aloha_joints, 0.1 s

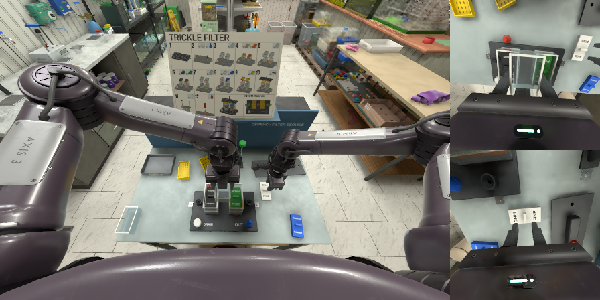R joints 93 42 -125 105 -58 -6 61, 425 -203 84, 0 0 -100, 100 -1 0, 28. L joints 101 13 -111 110 -70 4 5, 373 8 185, 0 1 -100, 0 -100 -1, 58. Torso joints 871. Base. Head 0 52. Camera 132 -2 724, 61 0 -79, 0 -100 0
[1.760, 0.227, -1.937, 1.917, -1.215, 0.067, 0.092, 0.52, 1.624, 0.732, -2.175, 1.828, -1.008, -0.099, 1.067, 0.25, 0.871, 0.000, 0.000, 0.000, 0.000, 0.909]

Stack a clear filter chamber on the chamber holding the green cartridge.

[1.746, 0.105, -1.903, 1.841, -1.228, 0.087, 0.146, 0.49, 1.627, 0.733, -2.173, 1.832, -1.011, -0.099, 1.070, 0.25, 0.870, 0.000, 0.000, 0.000, -0.002, 0.909]
